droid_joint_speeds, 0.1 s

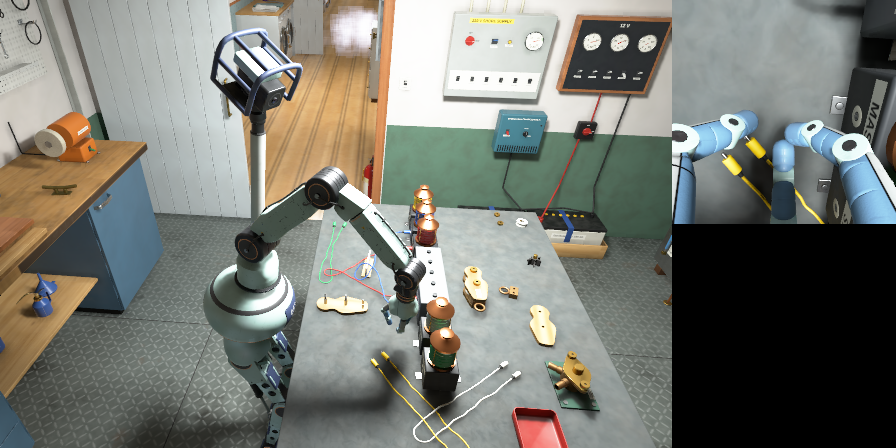R joints 22 33 95 9 52 -1, 478 -168 91, -4 12 -99, 89 -44 -9, 18, tips 0 -32 146, 8 5 146, -9 5 146. Torso joints 309. Base. Camera 352 -1206 1196, -7 82 -57, 100 9 1

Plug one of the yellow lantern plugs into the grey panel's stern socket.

[0.18, 0.31, -0.51, 0.10, 0.63, -1.12, 0.87, 0.000, 0.000, 0.000, 0.000, 0.000, 0.000, 0.000, 0.000, 0.000, 0.000, 0.000, 0.000, 0.00]
